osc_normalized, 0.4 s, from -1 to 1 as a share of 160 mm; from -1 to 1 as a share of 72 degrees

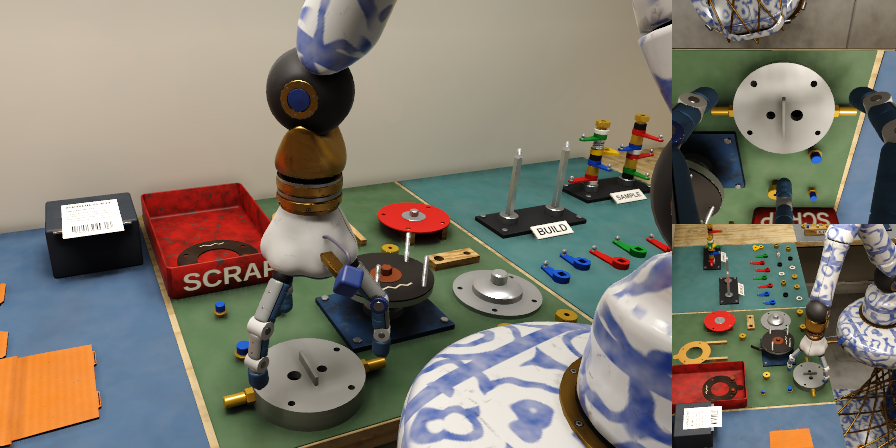R 364 112 67, 0 0 -100, 65 76 0, 129, tips 0 -73 147, 63 36 147, -63 36 147. Base. Camera -65 379 429, 75 -52 -42, -56 -83 3

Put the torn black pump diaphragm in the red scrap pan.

[0.004, -0.003, 0.074, 0.000, 0.000, 0.013, -0.34, 0.000, 0.047, 0.000, -0.089, -0.046, 0.000, 0.090, -0.049, 0.000, 0.000, 0.000, 0.000]
